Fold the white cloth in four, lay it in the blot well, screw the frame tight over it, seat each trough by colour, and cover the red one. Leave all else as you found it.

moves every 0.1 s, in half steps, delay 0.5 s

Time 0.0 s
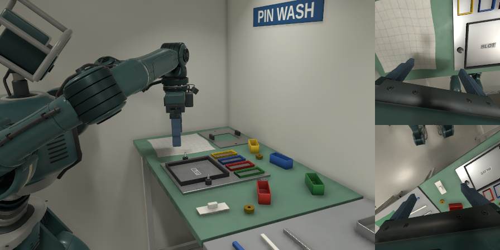C515 R490564452499600500501500600110e458520384 L484587564499600500499500400110e413526585

hold
R500494500 L500494500
R500482500e500482500 L500482500e500482500
R500466500e500464500 L500466500e500464500
R500452500e500454500 L500452500e500456500
R500446500e498454501 L500446500e499454498
R500452500e498456501 L500452500e499456498
R500460500e500460500 L500460500e500460500
R500462500e500460500 L500462500e500460500
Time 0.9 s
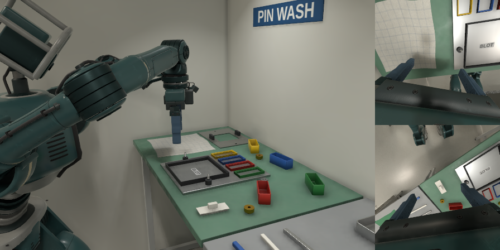C515 R490559452499600500501500600110e458516385 L485582564499600500499500400110e413522585

R500468500e502464499 L500468500e500462500
R500482500e503472497 L500482500e501472502
hold
R500500500
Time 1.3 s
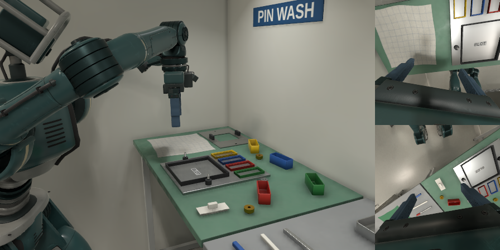C515 R490550452500600500501500600110e458509385 L484573564499600500499500400110e413514584

L500500500
hold
R500498500500500500460 L500498500500500500460
R511510494499506498460 L500498500500500500460
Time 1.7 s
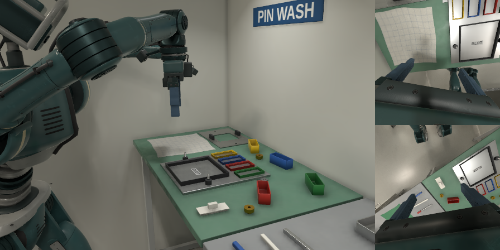C515 R490544452499600500501500600110e458501384 L484567564499600500499500400110e413506585

R526530484497516497460 L500500500500500500460
R540550473497528497460 L500500500500500500460
R550564464496534495460 L500500500500500500460
R558570460495538494463 L500500500500500500465
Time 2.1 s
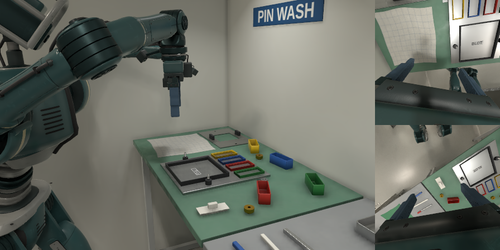C515 R490544452499600500501500600110e458501384 L484567564499600500499500400110e413507585

R559574459495540494500
R559572459496540493500
R558572460496538493500
R558572460496538493500
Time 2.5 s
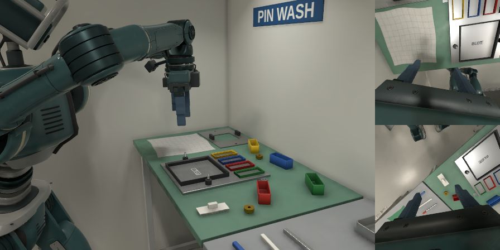C515 R496552447501600498516502599078e459503383 L484567564499600500499500400077e413507585

R559572459496540493500
R559572459497540490500
R558572460497538490500e510532512
R550562466498532491500
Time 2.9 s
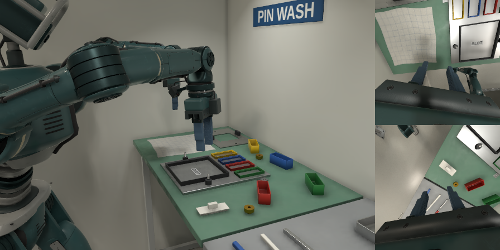C515 R511570437505600493548504588046e462512381 L484567564499600500499500400046e413507585

R541546474498526491500
R524528482499516493500
R509512492500506497500
hold
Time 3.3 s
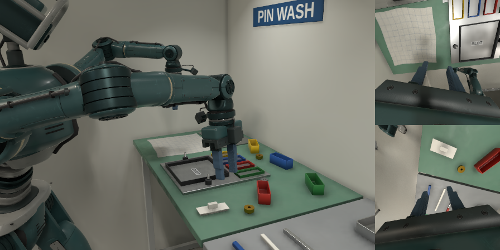C515 R524586428508599488572503570046e465520383 L484567564499600500499500400046e413507585

hold
hold
hold
hold
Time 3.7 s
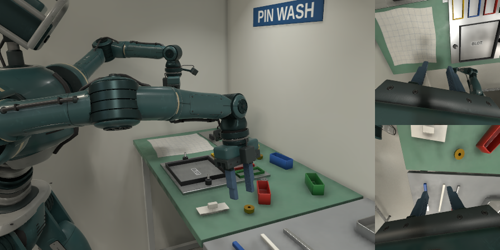C515 R529593424510598486580500560046e466524385 L484567564499600500499500400046e413507585

L500500503
L496502508499498498500
L494504515497494500500
L491506520496492498500e484510508
L488510526496492498500e476514512
L484514531493490498500e473522514
L481518534490488498500e470532517
